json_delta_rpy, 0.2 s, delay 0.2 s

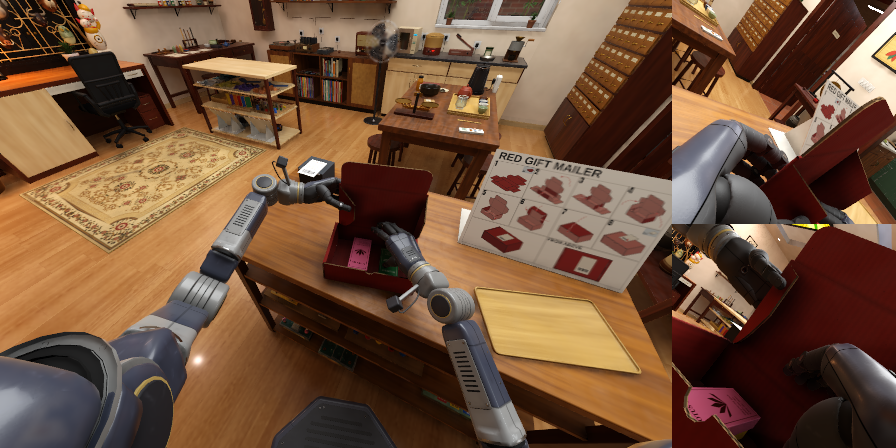R 529 -59 889, 60 36 -72, 62 37 70, 95, tips 16 -6 125, 21 104 125, 4 104 126, -12 105 122, -27 100 105. L 584 36 1003, -43 -88 -19, -90 44 -3, 35, tips 16 -20 125, 21 -70 125, 4 -70 125, -12 -69 122, -27 -72 109. Base. Camera 111 13 1393, 70 10 -71, 14 -99 0

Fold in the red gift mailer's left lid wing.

{"right": {"grip": 1.00, "thumb": {"thumb_x": -0.1, "thumb_y": -2.1, "thumb_z": -1.0}}, "left": {"grip": 0.10, "thumb": {"thumb_x": 0.3, "thumb_y": -1.1, "thumb_z": -0.8}, "index": {"index_x": 0.0, "index_y": 1.5, "index_z": -0.4}, "middle": {"middle_x": 0.0, "middle_y": 2.0, "middle_z": -0.6}}}
